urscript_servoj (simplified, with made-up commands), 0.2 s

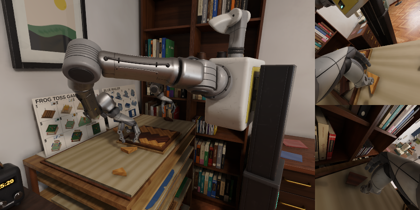R joints 96 40 -126 61 -66 91 -22, 639 -300 92, -2 -2 -100, -65 -76 3, 54, tips 13 16 134, 26 85 136, 7 86 136, -11 43 71. L joints 80 76 -112 102 -40 59 63, 449 281 89, -2 -3 -100, 61 79 -3, 36, tips 14 -24 134, 26 -77 135, 7 -76 135, -11 -44 71. Torso joints 774. Base. Camera -177 790 449, 63 -74 -22, -76 -65 1
right: servoj([1.6710, 0.6900, -2.2040, 1.0560, -1.1432, 1.5962, -0.3894])
right: rq_move(123)
right: set_thumb([0.013, 0.016, 0.134])
right: set_index([0.026, 0.085, 0.136])
right: set_middle([0.007, 0.086, 0.136])
right: set_ring([-0.011, 0.043, 0.071])
left: servoj([1.4041, 1.3317, -1.9490, 1.7767, -0.7052, 1.0382, 1.0949])
left: rq_move(167)
left: set_thumb([0.014, -0.024, 0.134])
left: set_index([0.026, -0.077, 0.135])
left: set_middle([0.007, -0.076, 0.135])
left: set_ring([-0.011, -0.044, 0.071])
set_torso([0.774])
set_base([0.000, 0.000, 0.0000])

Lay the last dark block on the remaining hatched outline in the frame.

right: servoj([1.6847, 0.7271, -2.1585, 1.1788, -1.2998, 1.5512, -0.4662])
right: set_middle([0.007, 0.085, 0.136])
right: set_ring([-0.011, 0.044, 0.071])
left: servoj([1.3333, 1.5441, -1.9704, 1.8810, -0.6533, 0.8682, 1.1879])
left: rq_move(165)
left: set_thumb([0.015, -0.024, 0.135])
left: set_index([0.026, -0.076, 0.135])
left: set_middle([0.007, -0.077, 0.135])
left: set_ring([-0.011, -0.043, 0.070])
set_base([0.000, 0.000, 0.0001])
